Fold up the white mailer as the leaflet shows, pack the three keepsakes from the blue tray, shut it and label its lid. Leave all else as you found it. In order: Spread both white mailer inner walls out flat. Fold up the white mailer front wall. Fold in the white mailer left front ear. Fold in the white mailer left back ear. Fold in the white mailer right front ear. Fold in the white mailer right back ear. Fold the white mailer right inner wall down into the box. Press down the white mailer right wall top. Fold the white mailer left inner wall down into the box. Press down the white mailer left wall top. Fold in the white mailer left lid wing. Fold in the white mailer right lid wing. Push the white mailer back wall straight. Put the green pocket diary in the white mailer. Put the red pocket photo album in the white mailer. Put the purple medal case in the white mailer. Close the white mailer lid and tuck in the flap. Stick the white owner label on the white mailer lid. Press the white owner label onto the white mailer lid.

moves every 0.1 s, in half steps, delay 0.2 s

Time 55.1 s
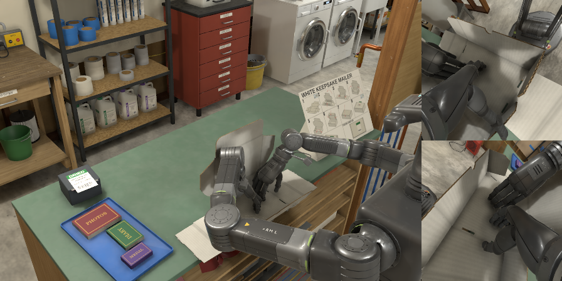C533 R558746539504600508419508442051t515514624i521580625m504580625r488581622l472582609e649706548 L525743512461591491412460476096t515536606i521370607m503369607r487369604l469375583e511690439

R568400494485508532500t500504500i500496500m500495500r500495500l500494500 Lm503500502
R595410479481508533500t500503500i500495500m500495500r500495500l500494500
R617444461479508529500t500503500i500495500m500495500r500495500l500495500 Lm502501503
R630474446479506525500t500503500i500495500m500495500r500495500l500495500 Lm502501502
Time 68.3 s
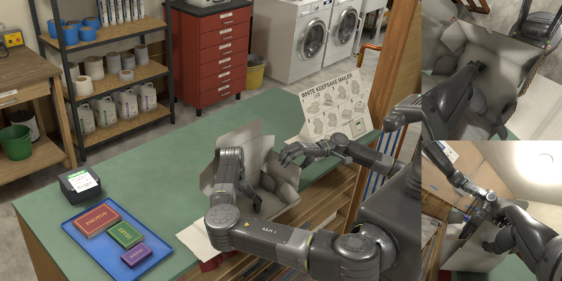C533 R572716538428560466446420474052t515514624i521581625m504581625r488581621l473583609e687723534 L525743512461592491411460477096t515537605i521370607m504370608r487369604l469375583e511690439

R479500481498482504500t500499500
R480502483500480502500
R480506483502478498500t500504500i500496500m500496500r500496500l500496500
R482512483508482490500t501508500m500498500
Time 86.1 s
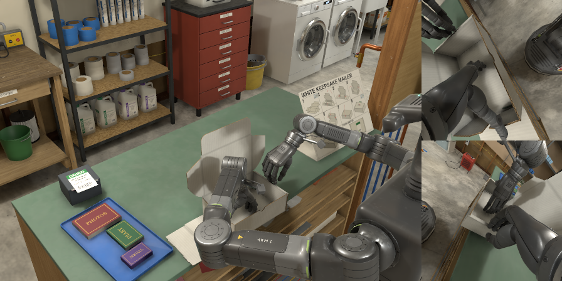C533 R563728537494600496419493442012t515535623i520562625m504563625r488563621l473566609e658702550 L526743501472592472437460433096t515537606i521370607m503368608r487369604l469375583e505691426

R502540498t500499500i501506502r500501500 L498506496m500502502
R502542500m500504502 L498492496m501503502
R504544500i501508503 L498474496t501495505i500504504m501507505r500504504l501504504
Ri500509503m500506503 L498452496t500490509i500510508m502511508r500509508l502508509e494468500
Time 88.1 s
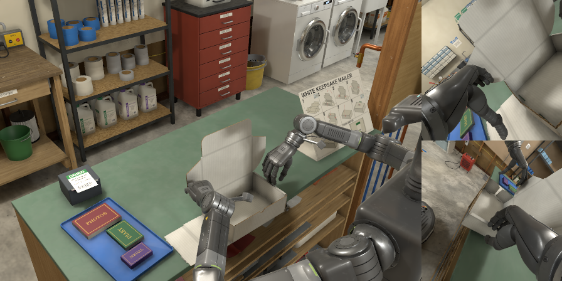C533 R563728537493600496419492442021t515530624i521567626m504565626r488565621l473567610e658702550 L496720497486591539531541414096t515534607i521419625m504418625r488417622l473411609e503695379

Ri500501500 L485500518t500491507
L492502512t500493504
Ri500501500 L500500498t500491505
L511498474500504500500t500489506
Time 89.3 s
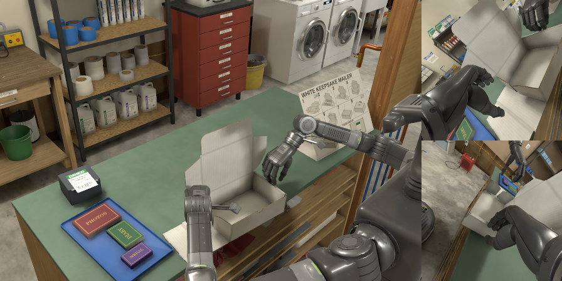C533 R563728537493600495419492442019t515530624i521565626m504565625r488565621l473567610e658702550 L497720488499595532496532405069t515503624i521419625m504420625r488418622l473416609e503687373

Ri500499500 L515492478492544500500t500490500i500505500m500502500
R504508500i500499500 L510496488494524500500t501476498i500513499m500507499
Lt500498500i500499500m500499500
hold
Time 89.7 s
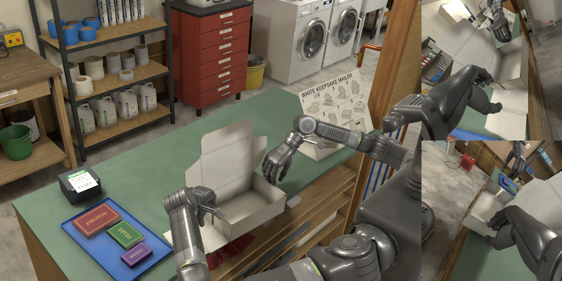C533 R563728537493600495419492442020t515530624i521565625m504565625r488565621l473567610e658702550 L500719482509597523461525412054t515489624i521420625m504420625r488418622l473416609e502688377

L502498500500500500500
Ri500498500
hold
R500500498502502498500 L498502504496494500500
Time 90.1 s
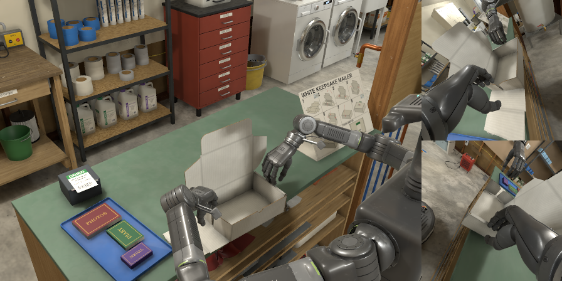C533 R563728537493600495419492442019t515530624i521565625m504565625r488565621l473567610e658702550 L500718481510597522457524413051t515486624i521420625m504419625r488418622l473416609e502688377

R492486496502508498500 L490506510490482500500
R486472494500510498500 L477512519482464499500
R488458494 L465516527474446497500
R494462496t500499500i500501500 L457522531468434497500
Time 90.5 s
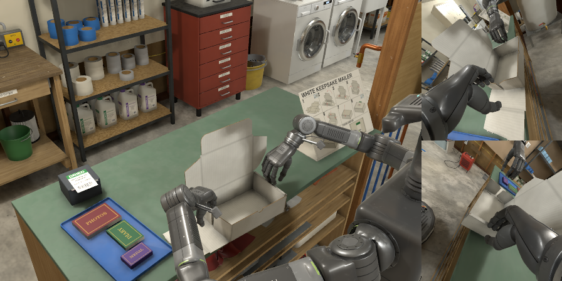C533 R563728537494600496418493444019t515530624i521564625m504565625r488565621l473567610e658702550 L499719482510598520461522411053t515487624i521420625m504419625r488418622l473416609e502688378

R500476498 L453522535466430497500
R502492498 L453524535466428499500
L451524535466428499500e490482576
L449528537466428499500e493484586
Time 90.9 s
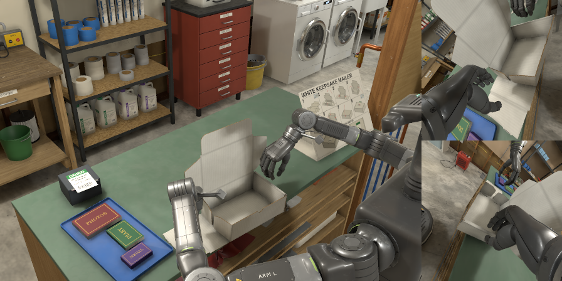C533 R561722536494600496416493446019t515530624i521564625m504565625r488565621l473567610e655699551 L491723487508600504498504400053t515487624i521420625m504419625r488418622l473416609e500685385

L447536536466430499500e499490598
L453554537470440499500e505500598
L463574533480462499500
L477580523
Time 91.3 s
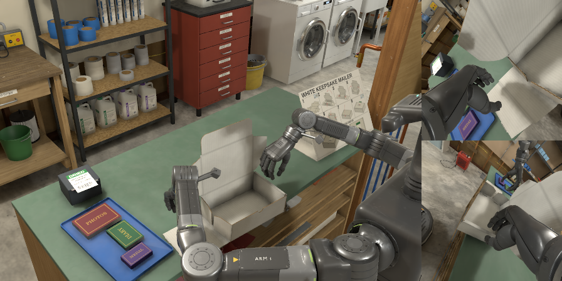C533 R561721536495600496416493446020t515529624i521564625m504565625r488565621l473567610e655699551 L481729493512598486543482412053t515487624i521420625m504419625r488418622l473416609e499683401

L490564512498496500500
L500540500
L508522490
L513510482
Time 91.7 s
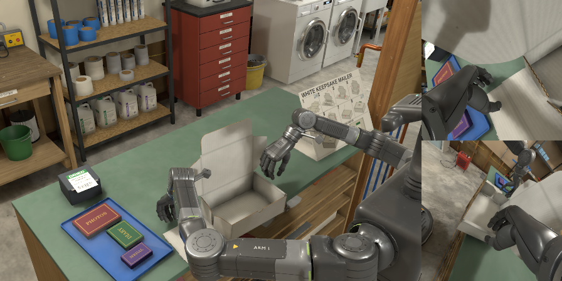C533 R561722536494600496416493446020t515529624i521564625m504565625r488565621l473567610e655699551 L476743498516596479557474422053t515487624i521420625m504419625r488418622l473416609e500687412

L517504478
L519502473500498500500i501500500
L523502467500492500500
L525502459498484500500
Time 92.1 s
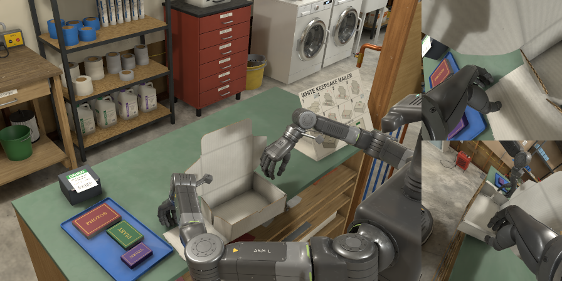C533 R561721536494600496416493446020t515529624i521564625m504565625r488565621l473567610e655699551 L477746496515597480558475422053t515487624i521419625m504419625r488418622l473416609e500688409

L527502455498482498500
L519496463498484498500
L507486482
L500470498
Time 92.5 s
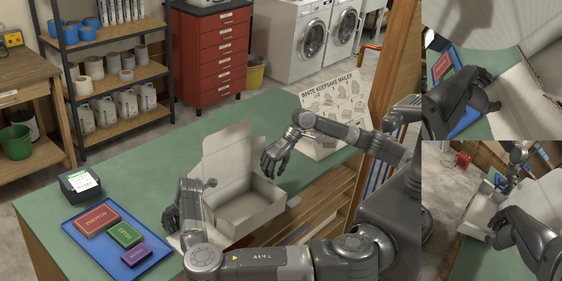C533 R561722536494600496416493446020t515529624i521564625m504565625r488565621l473567610e655699551 L482746490516597481564475427053t515487624i522419625m504419625r488418622l473416609e499688402

L500452502e496476506
L504452500
L504468496
hold
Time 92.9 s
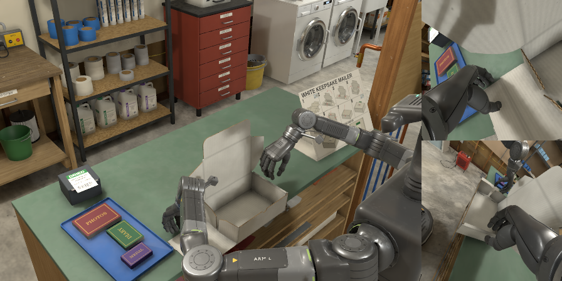C533 R561722536495600496416493446020t515529624i521564625m504565625r488565621l473567610e655699551 L482743487518597481566474430053t515487624i522419625m504419625r488418622l473416609e499686400

hold
hold
hold
hold
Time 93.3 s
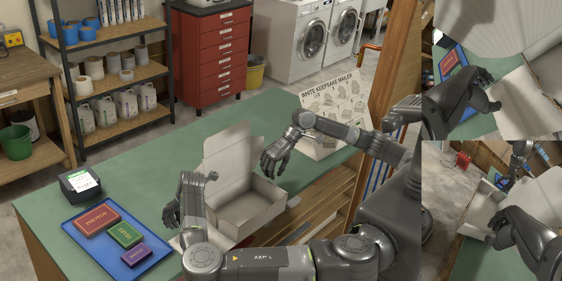C533 R561721536494600496416493446020t515529624i521564625m504565625r488565621l473567610e655699551 L482738487518597481566474430053t515487624i522419625m504419625r488418622l473416609e499684400

R504498500 L502496498
hold
R504498500
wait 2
R489498482506518504500t500494500i500506500m500505500r500506500l500506500 L506494496508514504500t500495500i499505500m500505500r500505500l500506500
R473498463510536510500t500488500i500512500m500511500r500511500l500511500 L512492492518528507500t500490500i499510500m500510500r500510500
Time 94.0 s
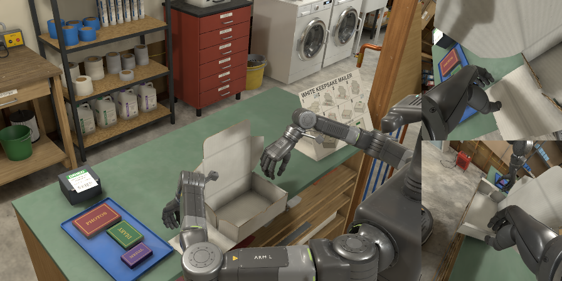C533 R561722536494600496416493446020t515529624i521564625m504565625r488565621l473567610e655699551 L482737487518597481566474430053t515487624i522419625m504419625r488418622l473416609e499684400

R456500437516558514500t500484500i500516500m500516500r500513501l500516500 L520488487530548509500t501490499i500505500m500502500r500506500l500505500
R444502422518570517500t500483500i500517500m500517500r500515501l500517499 L525486483536560509500t500499500i500501500m500501500r500501500l500502500
R438532428512562504500t500487500i500512500m500513500r500514500l500512499 L527484481542568511500t500498500i500503500m500504500r500503500l500505500
R439572448502546486500i500507500 L527486481544572511500t501487497i500508499m500506499
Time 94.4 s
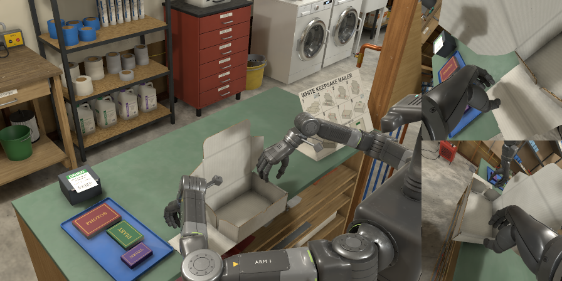C533 R557722533491600501409492459036t515521624i521573625m504572625r487573621l472575610e655700551 L483737487513598486558481421040t515480625i521426625m504426625r488425622l473422609e499685393

R453602475493526470500 L527488483544574511500t499500500i500501500m500501500r500501500l500502500
R466604491487512466500r500501500 L526488485544572509500t500499500i500501500m500501500r500501500l500501500
R482584501489504474500 L528494489542570505500t499506502i500498501e517540470
R494556502 L532504493542568499500e518566495
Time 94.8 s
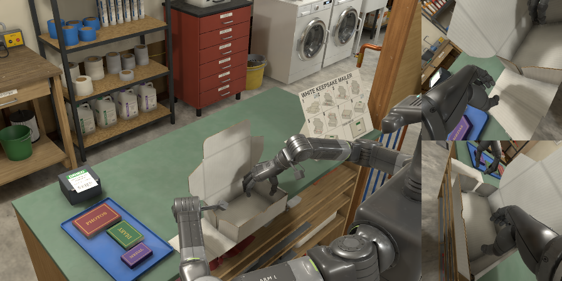C533 R545733520498600509400499495067t515506624i521588625m504588625r487589622l472590609e641705546 L488734484505599512512511401027t516472623i521431625m504429625r488428622l473426609e502688378

R502536500 L538516499540570491500
R504526500500498500500 L542528503541574483500
R504524500 L544532507539572481500
L542534511535566481500
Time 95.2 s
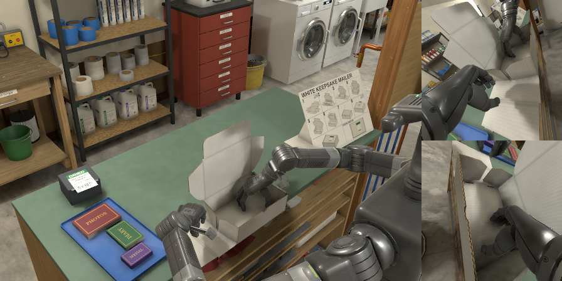C533 R543746520510599504401510497067t515506624i521587625m504588625r487589622l472590609e636708543 L494735483515593534469537413033t515477625i521429626m504429625r488429622l473427609e505698375

L538526517526550485500
Ri501503501 L539514527514528492500
L541504535
Ri501505501m501502501 L541498535
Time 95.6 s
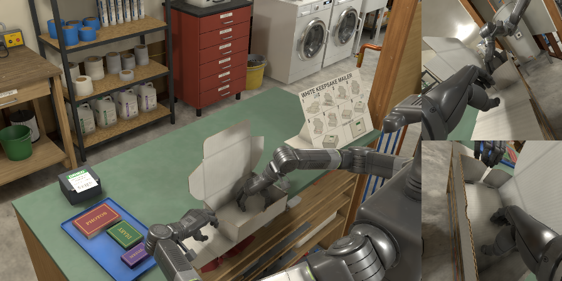C533 R542746520507600504400507496066t515506624i521586625m504587625r487589622l472590609e637709543 L503740485543580542443560443033t515478625i521429626m504429625r488429622l473427609e507710390

L535498531
R508522500i501506500 L525498523
Ri501506500
Ri501507500m500501500 L496500498e496494500
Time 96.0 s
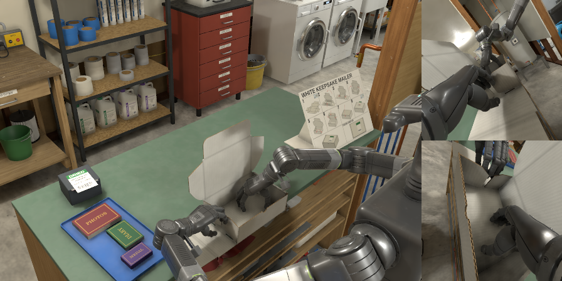C533 R542746520507600504400507496066t515506624i521585625m504588625r487589622l472590609e637709543 L511741491545579542441561447033t515478625i521429626m504429625r488429622l473427609e508713394

L484500488e494490496
L479498481
Ri501507500 L479498481
Ri501508500 L478498483
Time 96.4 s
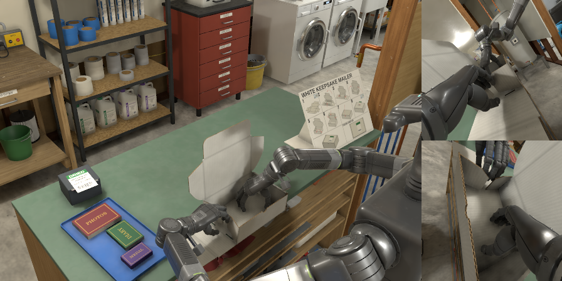C533 R543746520507600504400507496067t515506624i521586625m504588625r487589622l472590609e637709543 L511741491545579542441561447033t515478625i521429626m504429625r488429622l473427609e508712394

L478500483
Ri501509500 L482498485
L473490473500496498500t500503499i500496499m500496500r500496500l500496500
L455472449504486496500t500509499i500491499m500490500r500490500l500490500
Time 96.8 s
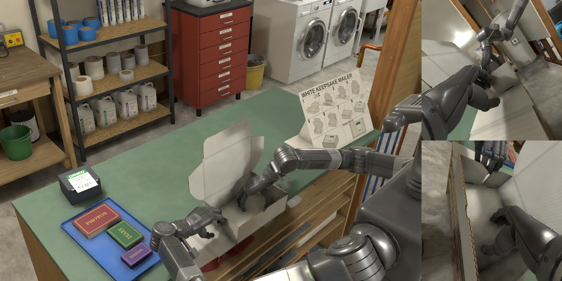C533 R543746520507600504400507496067t515506624i521586625m504589625r487589622l472590609e637709543 L507741488545579542442561447033t515478625i521429626m504429625r488429622l473427609e507711392

Ri501509500 L442454424508468494500t500509500i500491500e505474398
Ri501510500 L447438410516444490500r500494500e520460347
L460436417518436489500e535452337
Rm500499500 L476446435516444488500e540458369
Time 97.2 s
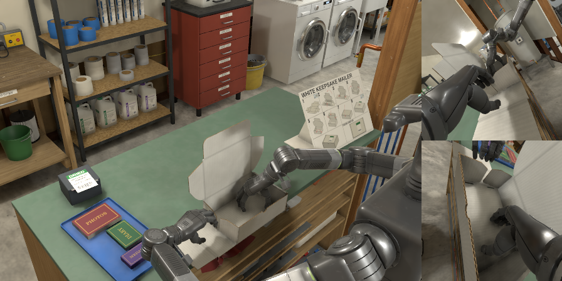C533 R543746520507600504400507496067t515506624i521586625m504589625r487589622l472590609e637709543 L499736479542577548448564443048t514485624i521422625m504421625r488421622l473418609e507709383

Ri501511499 L485464462510462492500e532472419
R504522502500500492500 L492484486
L496496500502494498500
Ri502510499
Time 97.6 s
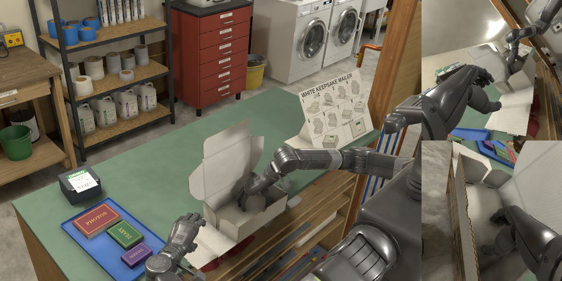C533 R543746520507600504400507496067t515506624i520587626m504588625r487589622l472590609e637710543 L493726466526569568474573436053t514487625i521420625m504419625r488419622l473417609e514701358

hold
Ri502511499
R504522500
L498502504
Ri502511499 L496502504
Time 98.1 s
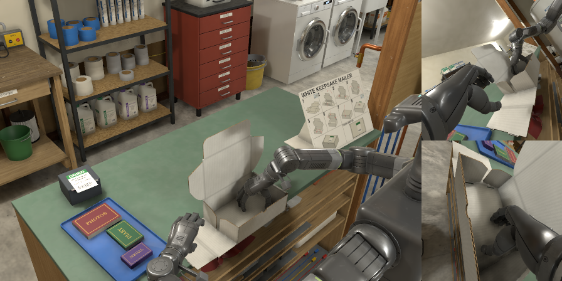C533 R543746520507600504400507496067t515506624i521587625m504588625r487589622l472590609e638709543 L493725466525568569477573436053t514487625i521420625m504419625r488419622l473417609e514701356

L496502504
hold
hold
Ri502512499 L494530486e510518494
